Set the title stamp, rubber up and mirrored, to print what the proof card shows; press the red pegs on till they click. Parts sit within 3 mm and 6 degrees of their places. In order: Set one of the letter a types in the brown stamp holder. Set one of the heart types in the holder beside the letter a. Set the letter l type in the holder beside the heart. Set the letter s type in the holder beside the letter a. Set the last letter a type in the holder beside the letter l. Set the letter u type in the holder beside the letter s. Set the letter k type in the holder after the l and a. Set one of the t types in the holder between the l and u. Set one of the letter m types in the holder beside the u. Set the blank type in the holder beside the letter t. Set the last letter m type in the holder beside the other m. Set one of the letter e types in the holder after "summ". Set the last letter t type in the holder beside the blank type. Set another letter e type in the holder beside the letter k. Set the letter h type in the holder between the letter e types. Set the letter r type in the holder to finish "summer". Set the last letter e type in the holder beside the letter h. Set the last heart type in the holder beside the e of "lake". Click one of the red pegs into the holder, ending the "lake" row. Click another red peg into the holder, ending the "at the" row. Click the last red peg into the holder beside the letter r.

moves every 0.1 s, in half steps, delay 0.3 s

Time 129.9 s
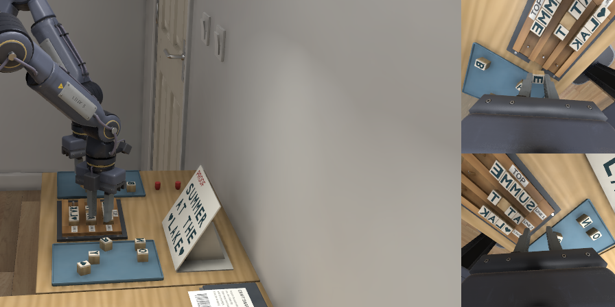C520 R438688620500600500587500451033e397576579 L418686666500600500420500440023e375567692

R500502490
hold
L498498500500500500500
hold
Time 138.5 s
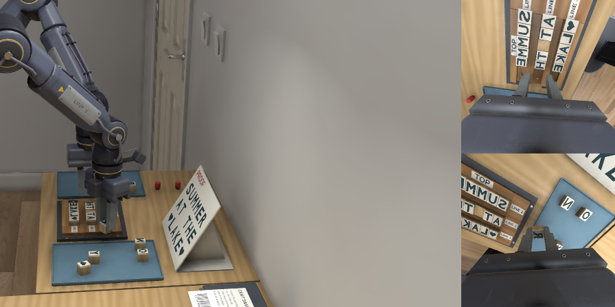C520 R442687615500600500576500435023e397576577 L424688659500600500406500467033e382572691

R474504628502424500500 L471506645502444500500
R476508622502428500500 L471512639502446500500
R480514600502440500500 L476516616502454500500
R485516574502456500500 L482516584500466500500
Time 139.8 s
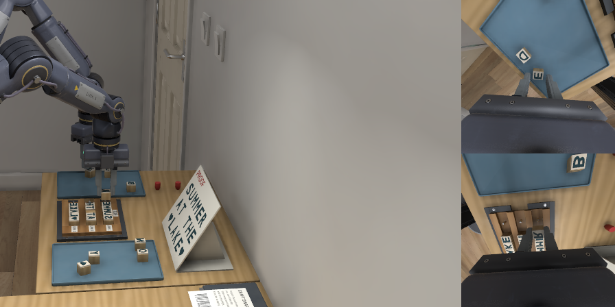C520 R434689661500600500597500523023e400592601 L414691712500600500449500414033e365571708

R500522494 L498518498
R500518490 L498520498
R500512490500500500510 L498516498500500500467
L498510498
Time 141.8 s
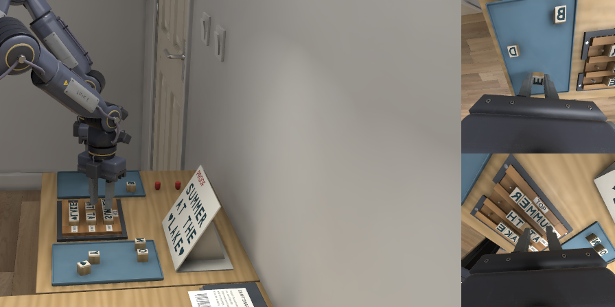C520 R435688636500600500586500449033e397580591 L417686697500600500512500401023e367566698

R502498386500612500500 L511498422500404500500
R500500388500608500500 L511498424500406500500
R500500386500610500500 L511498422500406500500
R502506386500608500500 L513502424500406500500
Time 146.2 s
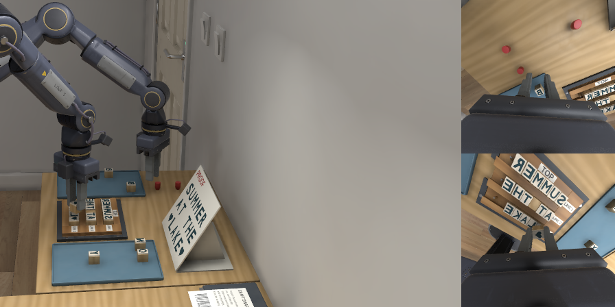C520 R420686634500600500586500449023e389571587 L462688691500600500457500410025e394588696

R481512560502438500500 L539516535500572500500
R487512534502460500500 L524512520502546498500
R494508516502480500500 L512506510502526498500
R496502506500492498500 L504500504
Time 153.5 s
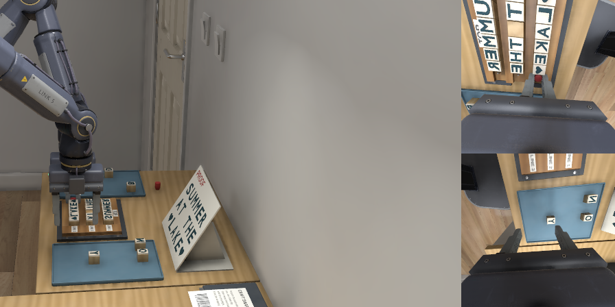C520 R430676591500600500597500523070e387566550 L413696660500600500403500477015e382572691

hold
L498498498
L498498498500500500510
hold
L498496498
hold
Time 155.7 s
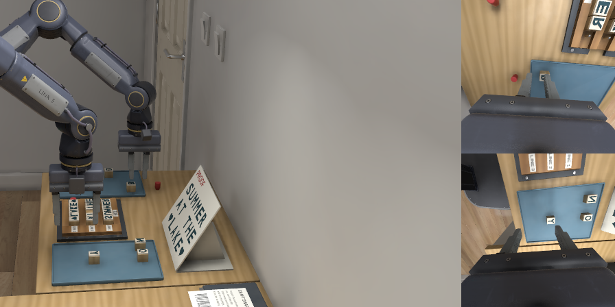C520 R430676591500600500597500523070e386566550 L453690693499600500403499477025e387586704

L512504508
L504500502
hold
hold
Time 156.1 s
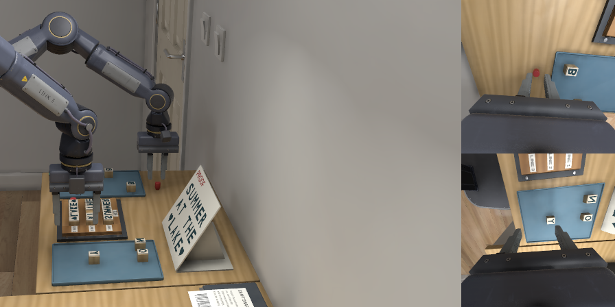C520 R430676591500600500597500523070e386566550 L463692700500600500403500477025e394596705

hold
L498506500
L498516500
L498526500
L500526500500500500475
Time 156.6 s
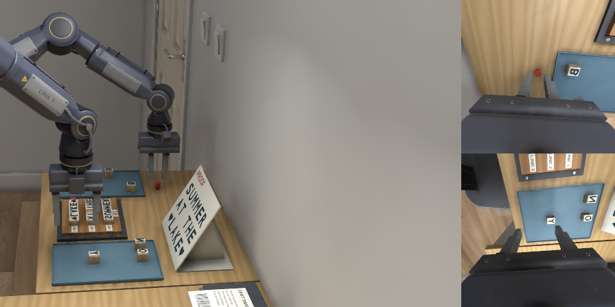C520 R430676591500600500597500523070e386566550 L463693700500600500403500477025e394596705

L500516500
L498506498
hold
hold
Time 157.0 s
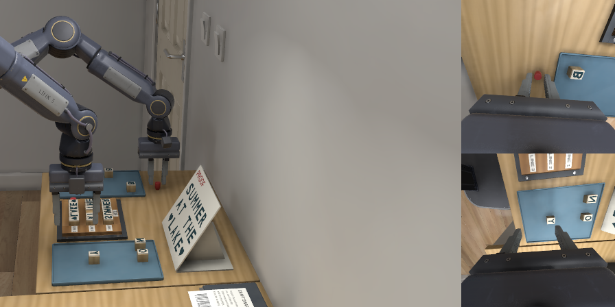C520 R430676591500600500597500523070e386566550 L463697701500600500403500477025e395599705

hold
L498494500
L498474500
L496454496
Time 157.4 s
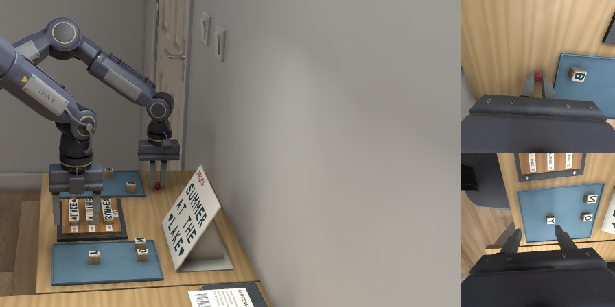C520 R430676591500600500597500523070e386566550 L463698701500600500403500477015e396599705

L480450480
L461458463
L433468437
L412476416
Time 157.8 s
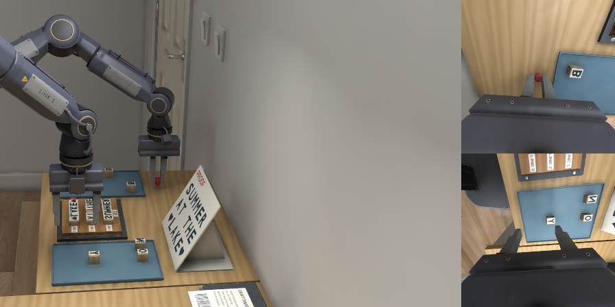C520 R430676591500600500597500523070e386566550 L463694700500600500403500477015e394597705

L400486406e460440483
L398492404
L400502406
L406508410
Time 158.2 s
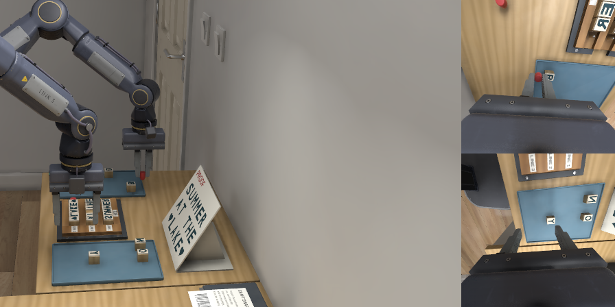C520 R430676591500600500597500523070e386566550 L451687689500600500403501477015e387584703

L421512428
L447512453
L471510471
L484506486
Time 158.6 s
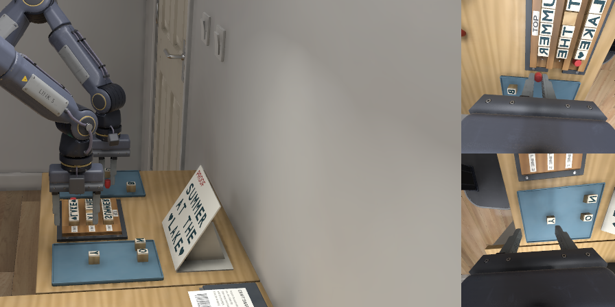C520 R430676591500600500597500523070e387566550 L430687669500600500403500477015e381574697

L492502494
hold
hold
hold
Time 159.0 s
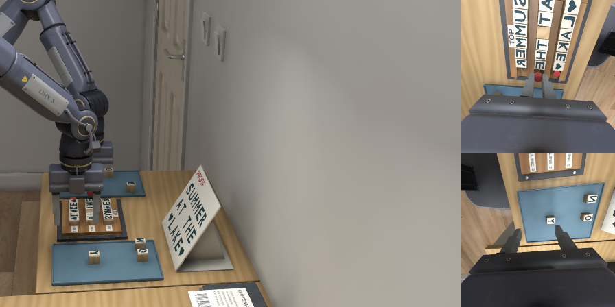C520 R430676591500600500597500523070e387566550 L423689662500600500403500477015e381572694

hold
hold
L498500500
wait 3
L498500500
L498506500
L498510500
L498512500
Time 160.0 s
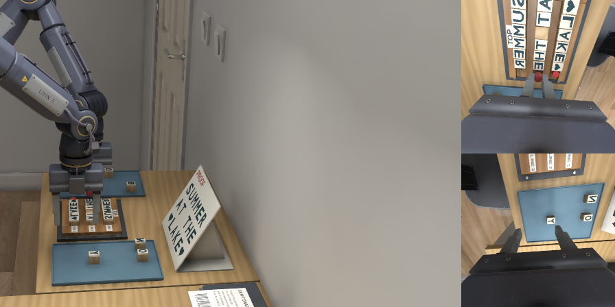C520 R430676591500600500597500523070e387566550 L423690662500600500403500477015e381572694

L498510500
L498510498
L498510498
L498510500
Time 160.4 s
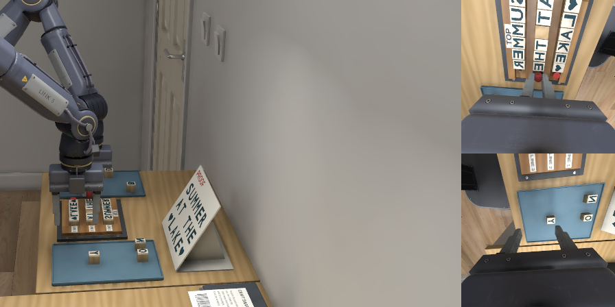C520 R430676591500600500597500523070e387566550 L422692662500600500403500477015e382573694

L498510500
L498512500
L498512500
L498512500
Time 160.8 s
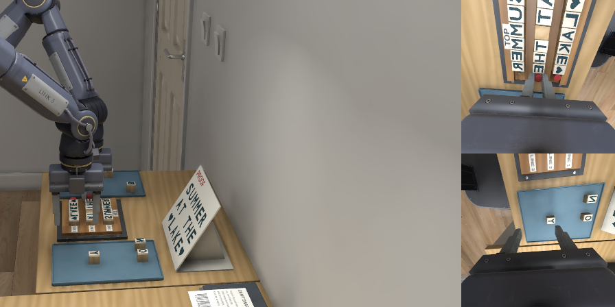C520 R430676591500600500597500523070e387566550 L423694662500600500403500477015e384574693

L498516500
L498516500
L498498500
hold
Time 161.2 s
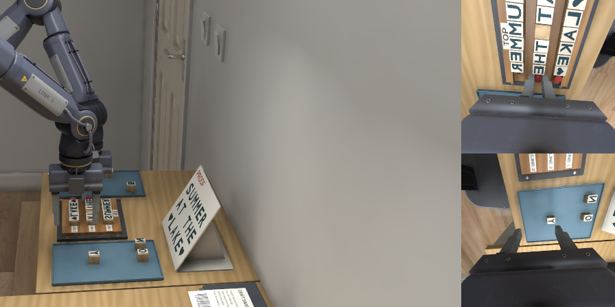C520 R429676591500600500597500523070e387566550 L423696662500600500403500477015e385575693

hold
hold
hold
hold
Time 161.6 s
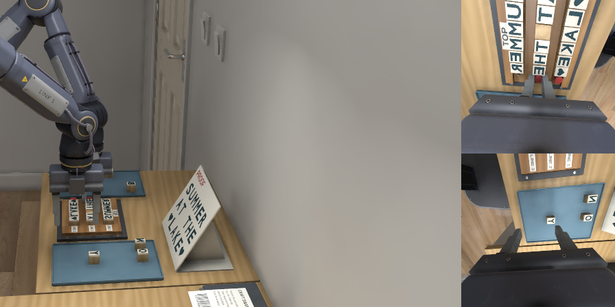C520 R430676591500600500597500523070e387566550 L423696662500600500403500477015e385576693

L498496498
L498494498500500500510
hold
hold
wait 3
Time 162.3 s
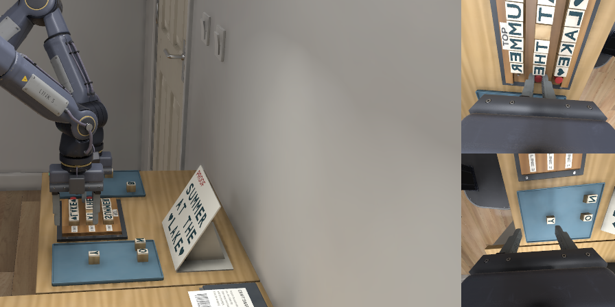C520 R430676591500600500597500523070e387566550 L423696662500600500403500477017e385575693

L498496500
L498482500
L502466500
L522460500
L550462503
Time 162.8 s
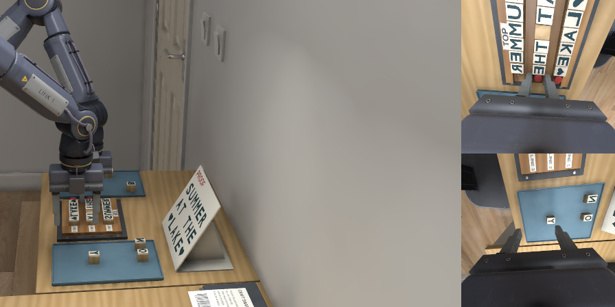C520 R430676591500600500597500523070e387566550 L423696662500600500403500477025e385575693

L590478504
L620492506
L636502507
L636506509
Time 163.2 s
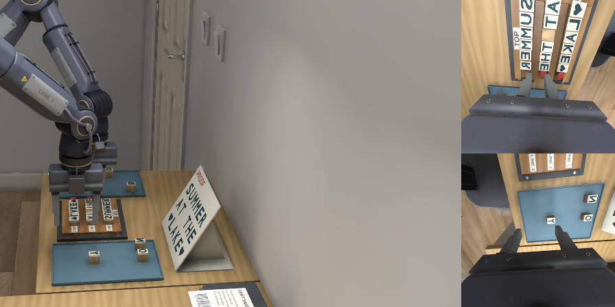C520 R429676591500600500597500523070e387566550 L428688663500600500403500477025e382574694

L638510507
L628516506
L604518506
L572516505
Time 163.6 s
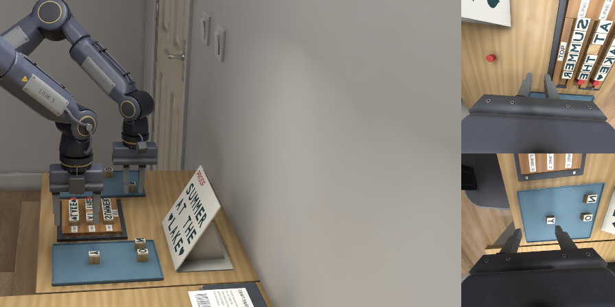C520 R430676591500600500597500523070e387566550 L454688664499600500403499477025e395586691

L540508503
L518504500
hold
hold
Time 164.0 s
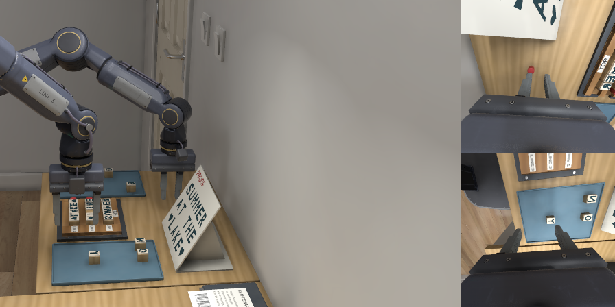C520 R430676591500600500597500523070e386566550 L476692666499600500403499477025e407603685

hold
hold
hold
hold
hold
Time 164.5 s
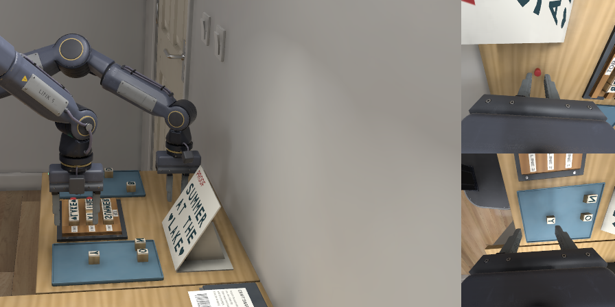C520 R430676591500600500597500523070e386566550 L479692666500600500403500477025e408605684

hold
L500506498
L500516500
L498526500
L498526500500500500475
L498518500
hold
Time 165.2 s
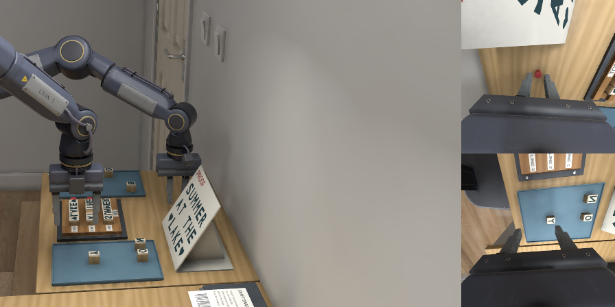C520 R430676591500600500597500523070e386566550 L479695666500600500403500477025e408606683

L498498500
L498494500
L498474500
L494454498
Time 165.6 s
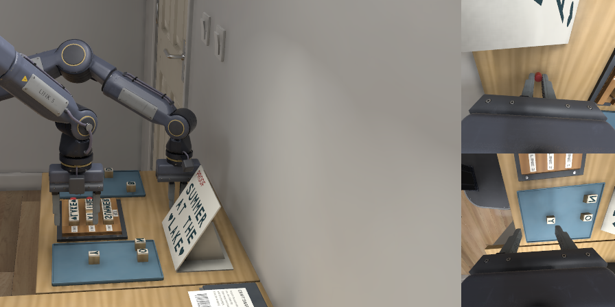C520 R430676591500600500597500523070e386566550 L479698666500600500403500477015e409608683

L470450497
L440458499
L402468500e447420541
L376478498e435416543
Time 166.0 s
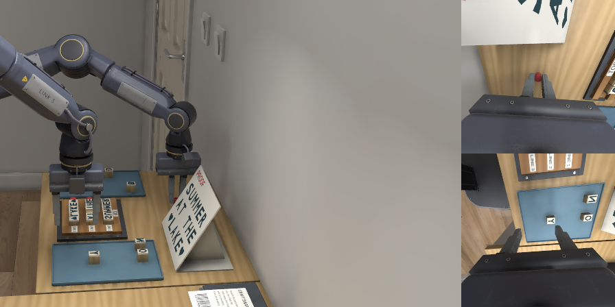C520 R430676591500600500597500523070e386566550 L479692665500600500403500477014e408605684

L356490495
L352500497
L372510498
L410512498
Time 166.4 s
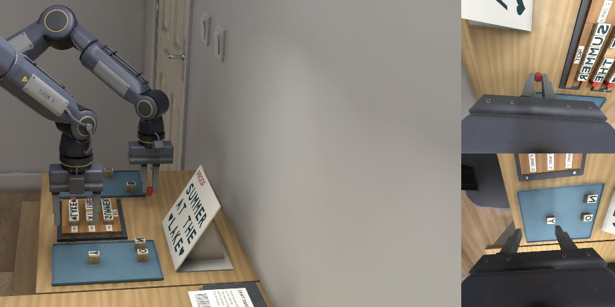C520 R429676591500600500597500523070e386566550 L458687665501600500403501477014e398589691

L448512499
L472506497
L486502500
L494500500
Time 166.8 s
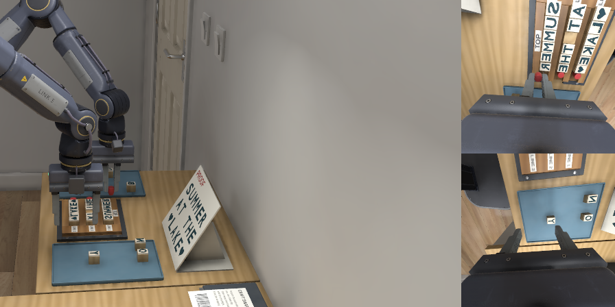C520 R429676591500600500597500523070e387566550 L435688665500600500403500477014e386577694

hold
hold
hold
hold
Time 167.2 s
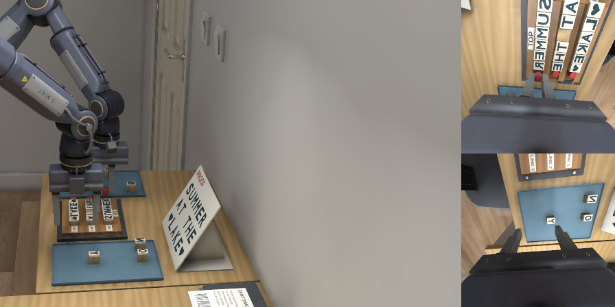C520 R430676591500600500597500523070e387566550 L432689665500600500403500477014e385576694

L498504500
L498510500
L498512500
L498510500
L498510498
L498510498
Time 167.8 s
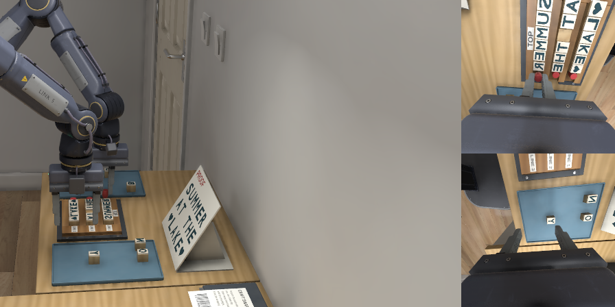C520 R430676591500600500597500523070e387566550 L432691665500600500403500477014e385576694

L498510500
L498510500
L498512500
L498512500
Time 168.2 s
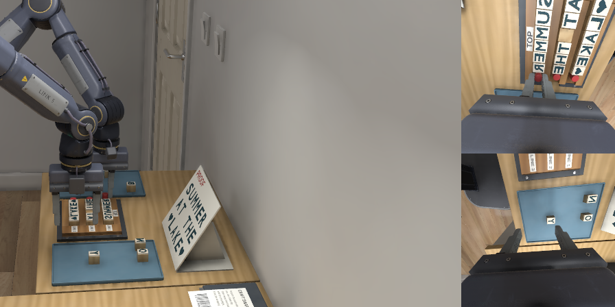C520 R430676591500600500597500523070e387566550 L433693664500600500403500477014e387578694

L498510500
L498510500
L498512500
L498512500
